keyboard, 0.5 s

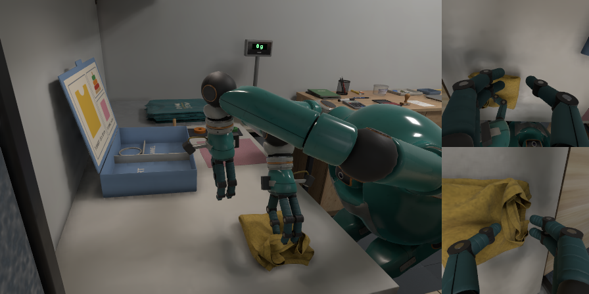R 160 434 512, 7 90 -42, 24 -43 -87, 45, tips 0 -32 145, 12 31 146, -12 30 146. L 16 357 574, 6 100 2, -26 0 97, 33, tips 0 25 145, 12 -25 147, -12 -25 147. Base. Camera 1243, 2 40 92, 100 -4 0

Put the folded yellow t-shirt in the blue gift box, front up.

R> d3 r1 s10 x1
